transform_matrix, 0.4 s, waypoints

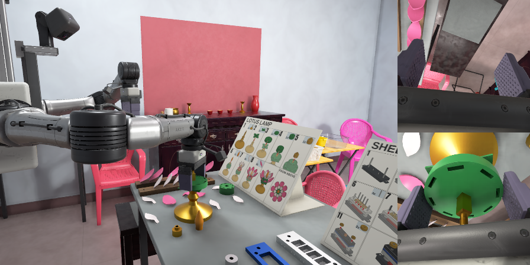R 481 -454 892, 0 0 -100, -84 -54 0, 94. L 448 -18 1077, 0 0 -100, 0 100 0, 94. Base. Camera 66 -1083 1178, 56 81 -17, 82 -57 0
right matrix: 0.539 -0.843 -0.001 0.481 -0.843 -0.539 0.001 -0.454 -0.001 0.000 -1.000 0.892; gripper: 0.094
left matrix: -1.000 0.000 0.000 0.448 0.000 1.000 0.000 -0.018 0.000 0.000 -1.000 1.077; gripper: 0.094
base: 0.000 0.000 0.000

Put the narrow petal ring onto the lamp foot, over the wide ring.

right matrix: 0.539 -0.843 0.001 0.482 -0.843 -0.539 0.001 -0.453 0.000 -0.001 -1.000 0.928
